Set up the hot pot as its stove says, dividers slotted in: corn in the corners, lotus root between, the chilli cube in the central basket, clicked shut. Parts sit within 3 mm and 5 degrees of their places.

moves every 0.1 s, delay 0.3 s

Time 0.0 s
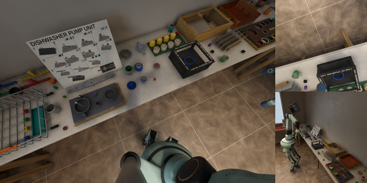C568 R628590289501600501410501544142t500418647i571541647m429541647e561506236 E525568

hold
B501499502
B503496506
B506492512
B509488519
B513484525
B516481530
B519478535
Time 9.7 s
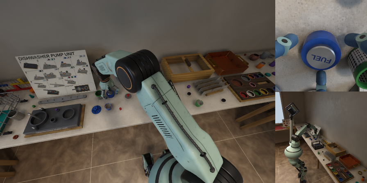C555 R449662366500600500400500501073t500456646i539522647m461522647e499556311 E490555

Rt500508497i489493496m511494496
Rt500514495i481489492m518490492
Rt500515495i480489492m519490493
hold
Ri481489493m518490494
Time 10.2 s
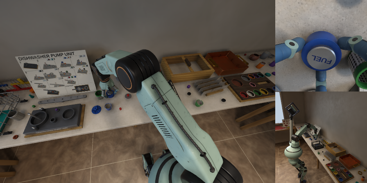C555 R449662366500600500400500501053t500466646i530517646m470517646e499556311 E490555

hold
hold
R500489500
R500477500
R501465500
R503457500
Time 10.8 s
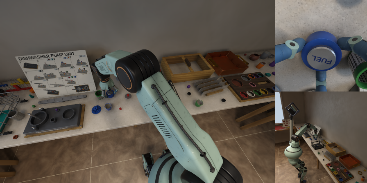C555 R449662366500600500400500501052t500466646i530517646m471517646e500556310 E490555

R516457498499502500500
R530464497499504500500
R543477495500506500500
R550489494500507500500
R553495494500509499500
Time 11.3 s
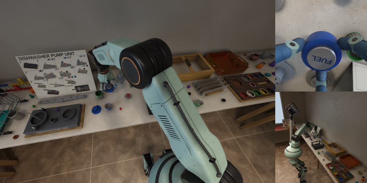C555 R454642365499600500400499503052t500466646i530517646m471517646e505545306 E490555

R553496494499511499500
R553496494499512500500
R553495494500513500500
R553496493500513499500
R553496493499513499500
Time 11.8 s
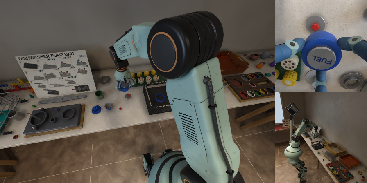C555 R481637362499600500402499520052t500466646i530517646m471517646e520530300 E490555

R553496494500513499500
R553496494500512499500
R552496494500511499500
R552497494499510499500
R552500494499509499500
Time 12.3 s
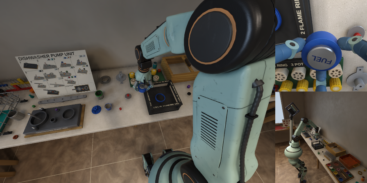C555 R511635358499600501410499544052t500466646i530517646m471517646e535521294 E490555

R549506495500507500500
R534522496500504500500i482488493
R517536498
R505535500
R501525500
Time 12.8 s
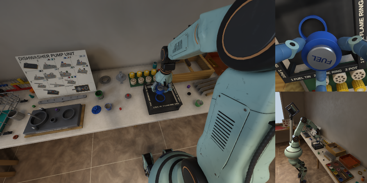C555 R538636355498600500418499558052t500466646i530517646m471517646e545517289 E490555

R500512499
hold
hold
hold
R500507500
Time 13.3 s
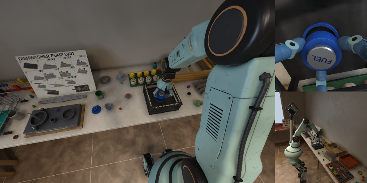C555 R541650354499600500419499558052t500466646i531517646m471517646e545522298 E490555

R501513500
R501513500
R500510500
R500509500
R500508500
R500504500
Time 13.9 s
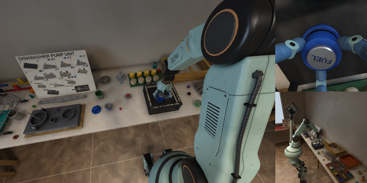C555 R541654354499600500419499558052t500466646i531517646m471517646e545524300 E490555

hold
hold
R500501500t500511497i485492496m512492496
Rt500504499i495497499m504497499
Rt500499500i501500500m499500500
Rt500497500i503501500m497502500
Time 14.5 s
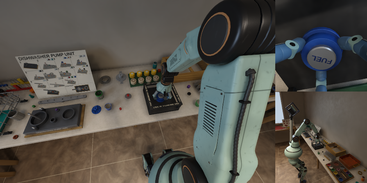C555 R541657354499600500419500558052t500466646i531517646m471517646e545525302 E490555

Rt500495500i504502500m496502500
Rt500488500i510506500m489507500
Ri508505500m491506500
Ri505504500m493504500
Rt500498500
Rt500500501
hold
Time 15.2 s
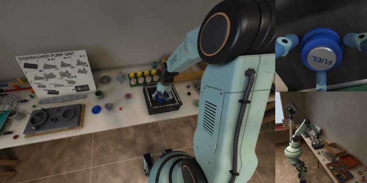C555 R541657354499600500419499558076t500454646i540522646m461523646e545525302 E490555

hold
R500491500
R500481500
R500471500
R500466500
R500471500
R500479500
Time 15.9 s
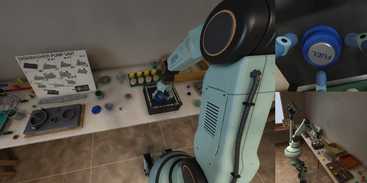C555 R541653354499600500419499558077t500453647i540523646m460523646e545523300 E490555

R500489501
hold
R500500500
hold
hold
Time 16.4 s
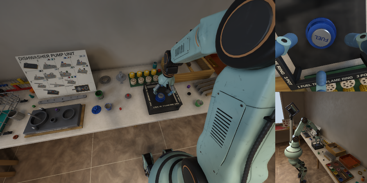C555 R541640354499600500419499558077t500453647i540523646m460523646e546518291 E490555

B500499500
B501497500
B501494500
B502491500
B502489500
B502487500
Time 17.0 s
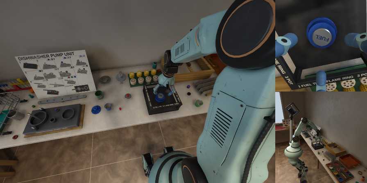C555 R541640354499600500419499558077t500453647i540523646m460523646e546518291 E490555

B503485500
B504483500
B504481500
B504479500
B505476500
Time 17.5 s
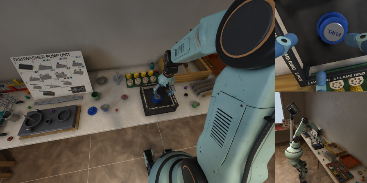C555 R541640354499600500419499558077t500453647i540523646m460523646e545518291 E490555

B505474500
B505473500
B506471500
B507470500
B507468500
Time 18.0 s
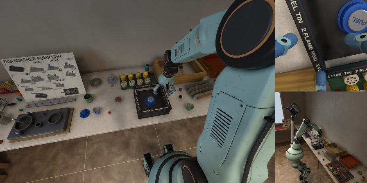C555 R541640354499600500419499558077t500453647i540523646m460523646e545518291 E490555

B507466500
B507465500
B507464500
B507463500
B507462500
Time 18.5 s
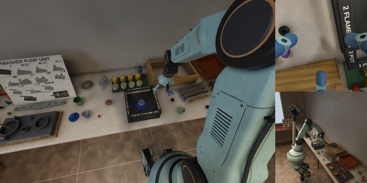C555 R541640354499600500419499558077t500453647i540523646m460523646e544518291 E490555

B508461500
B508461500
B508461500
B508461500
B508460500
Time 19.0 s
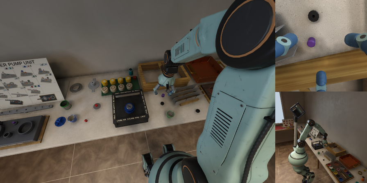C555 R541640354499600500419499558077t500453647i540523646m460523646e544518291 E490555

B508460500
B508460500
B508460500
B508461500
B508462500
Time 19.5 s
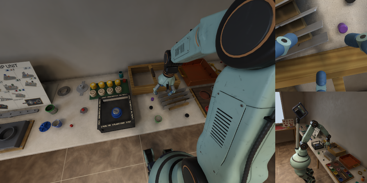C555 R541640354499600500419499558077t500453647i540523646m460523646e544518291 E490555

B508462500
B507463500
B507464500
B507466500
B507467500
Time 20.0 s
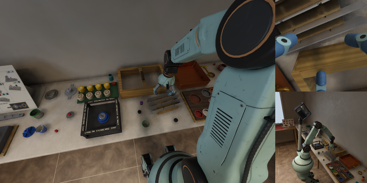C555 R541640354499600500419499558077t500453647i540523646m460523646e544518291 E490555

B507468500
B506469500
B506471500
B505473500
B505474500
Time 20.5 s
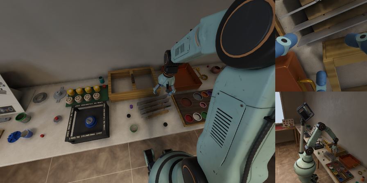C555 R541640354499600500419499558077t500453647i540523646m460523646e544518291 E490555

B505476500
B505478500
B504480500
B503483500
B503485500
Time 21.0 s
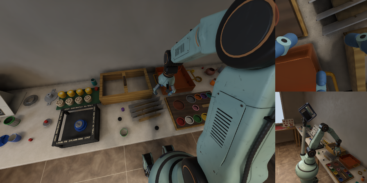C555 R541640354499600500419499558077t500453647i540523646m460523646e545518291 E490555

B503487500
B502489500
B501492500
B501494500
B501496500
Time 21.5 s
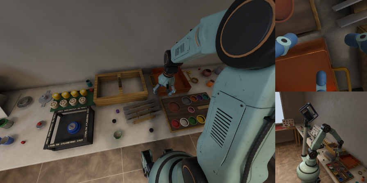C555 R541640354499600500419499558077t500453647i540523646m460523646e545518291 E490555

hold
hold
hold
R509500505500503500500
R521500512500506500500
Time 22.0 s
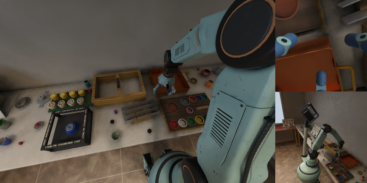C555 R541640354499600500419499558077t500453647i540523646m460523646e546518291 E490555

R532501519500512500500
R539501523500517500500
R543500526500522499500
R544500526500526499500
R544501526500529499500
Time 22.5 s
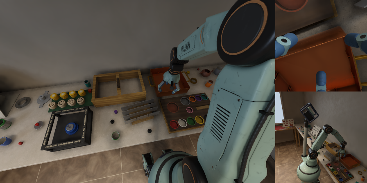C555 R552640360499600500427499569077t500453647i540523646m460523646e549519295 E490555

R545501527501531499500
R545501527501532499500
R544501526500532499500
R544501526500532499500
R545503526500531499500
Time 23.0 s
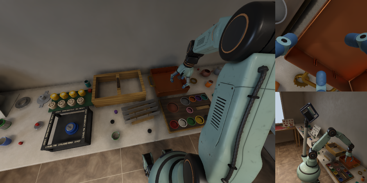C555 R576640375499600500472500596077t500453647i540523646m460523646e558527304 E490555

R544506526500528499500
R543508526500525499500
R542511524500521499500
R537513522501517499500
R528511517501511499500
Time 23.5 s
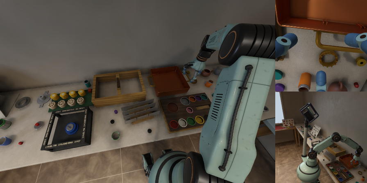C555 R601642389500600499529501596077t500453647i540523646m459523646e571540315 E490555

R519508511501506500500
R509504505
R503501502
R500500500500500499500
hold
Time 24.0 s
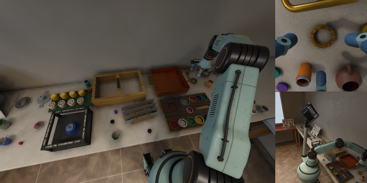C555 R617647398499600500551501586077t500453647i540523646m460523646e581557323 E490555

hold
R501510501
R501520502
R501526502
R501527502501500500500
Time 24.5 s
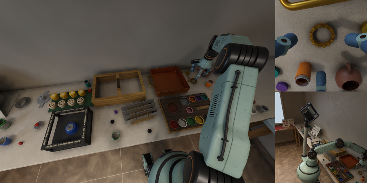C555 R617648398500600500551500586077t500453647i540523646m460523646e582557324 E490555

R501525501
R500521500
R500516499
R500511500
R500507500
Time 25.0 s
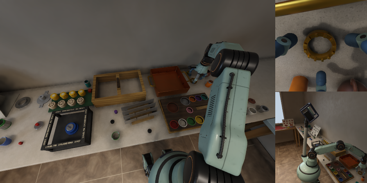C555 R618661399500600500551500586077t500453647i540523646m460523646e583564326 E490555

hold
Rm500500501
hold
Rt500506500i495497501m505497501
Rt500512500i490494501m510494501
Rt500512500i490494500m511494500
Rt500512500i489494500m511494500
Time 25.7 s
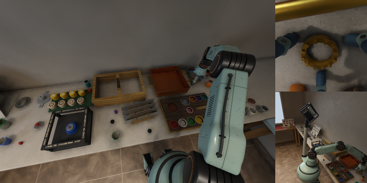C555 R618665399500600501551499586077t500453647i540523646m460523646e583566327 E490555

Rt500502500i495497500m505497500
Rt500498500i495497500m505497500
Rt500500499i499500500m501499500
Rt500507498i494497498m506496498
Rt500512497i490494496m511494496
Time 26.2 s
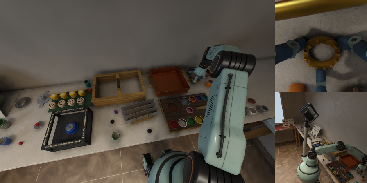C555 R618665399501600501551499586054t500466647i530517647m469518647e583566327 E490555

Rt500512497i486492495m515492495
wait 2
R500491500m513492496
R500479500
R500465500
R497456498
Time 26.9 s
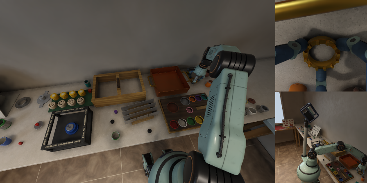C555 R618665399501600501551499586049t500469646i528516646m470517646e583567327 E490555

R486457493500498500500
R474464488499497501500
R462477483499495500500
R455490479500494500500
R452495477500493500500
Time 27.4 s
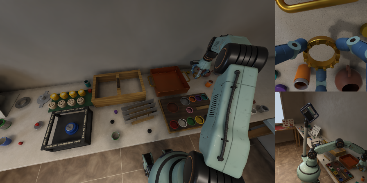C555 R615647397500600501550499587049t500469646i528516646m470517646e580555323 E490555

R452496477499492500500
R451497477499491501500
R452497478500490501500
R452497477500489501500
R452496477499489500500
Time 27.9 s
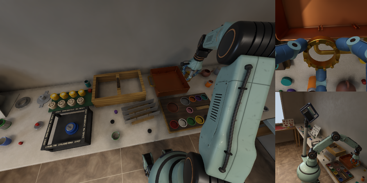C555 R591640387501600501539499592049t500469646i528516646m470517646e567537314 E490555

R452496478499489500500
R452497478499488501500
R452497477500487501500
R452497477500488500500
R452497477499487500500
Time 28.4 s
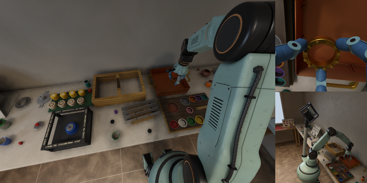C555 R564639375501600501520499598049t500469646i528516646m470517646e554526304 E490555

R452497478499486501500
R452497478500486501500
R452497478500486501500i487494496m513493496
R452497478499486501500
R452498478499486500500
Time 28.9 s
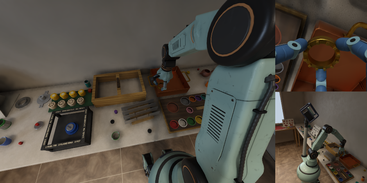C555 R538637362500600500495500600049t500469646i528516646m470517646e545520295 E490555

R453498478500485500500
R452498477500485501500
R452498477499486501500
R452499478499486501500
R452499478500485501500
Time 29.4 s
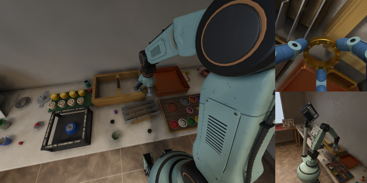C555 R511636350501600501468500595049t500469646i528517646m470517646e536517289 E490555

R452499478500486501500
R452499478499486501500
R452500477499486500500
R452500478500487500500
R452500478500487501500
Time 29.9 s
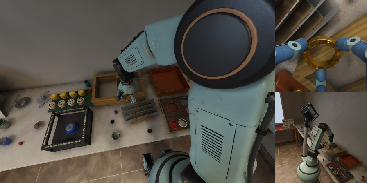C555 R484635338500600501443500582049t500469646i528517646m470518646e527518286 E490555

R452500478500487501500
R452500478499488501500
R452500478499489501500
R452500477500489501500
R452500477500489501500
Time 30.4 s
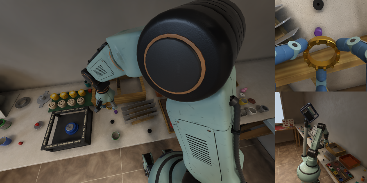C555 R457635326500600501424500565049t500469646i528517646m470518646e514522284 E490555

R452500478500490500500
R452500478500491500500
R451500478500492501500
R452500478500492501500
R453502478500493501500
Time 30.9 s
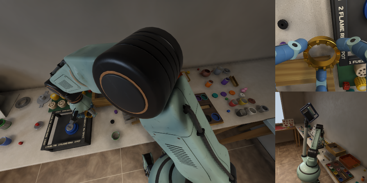C555 R431635313501600500412500548049t500469646i528517646m470518646e499530282 E490555

R460512481500495501500
R469523486500497501500
R483525493500498501500
R495521498
R501512500
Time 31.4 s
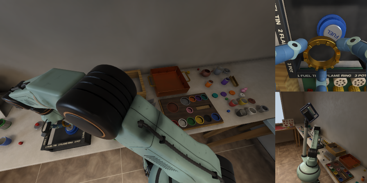C555 R405638302500600500407500536049t500469646i528517646m470518646e482544277 E490555

hold
hold
hold
R501505501
R502510501
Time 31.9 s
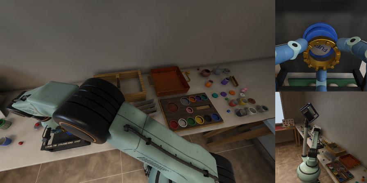C555 R401647300500600500406500534049t500469646i528517646m470518646e478550277 E490555

R502511501
R501508500
R501507500
R500507500
Rt500511496m514494496
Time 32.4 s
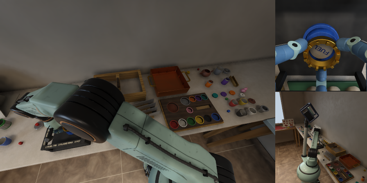C555 R402650300499600500406499534049t500469646i528517646m470518646e477551278 E490555

R500501500
hold
hold
Rt500505499i494497499m506496499
Rt500499500i499500500m500499500
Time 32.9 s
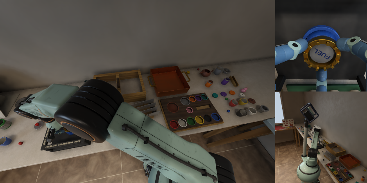C555 R402652300499600500406499534049t500470646i528517646m471518646e477552278 E490555

Rt500498500i502501500m498501500
Rt500496500i503502500m497502500
Rt500489500i509505500m491505500
Rt500486500i511506500m489506500
Rt500489500i508504500m493503500
hold
Rm500499500
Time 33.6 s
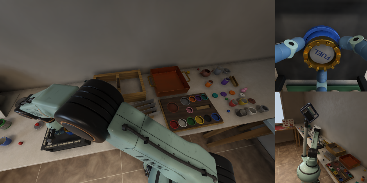C555 R402653300500600500406500534063t500462646i534520647m465521647e477552278 E490555

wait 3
R500490500t500488501i511506500m490506500
R500478500t500484501i514508500m487508500
R503466502
R510461505
R525469513500499500500
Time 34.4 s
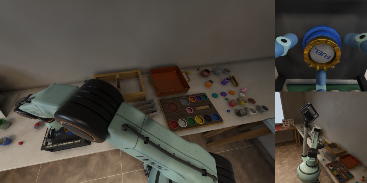C555 R402651300500600500406500534080t500452647i541524647m458524647e477551278 E490555

R539481521500498500500
R547492525500498501500m499500500
R548497525500498501500
R548499526500497501500
R549500526500496501500
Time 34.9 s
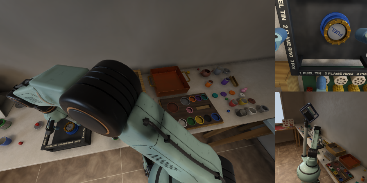C555 R412635306499600500406499533107t500438647i553531647m447531647e488538279 E490555

R550500526500497501500
R549500526501497501500
R548500525501496501500
R549499525500495502500
R549499526500496502500
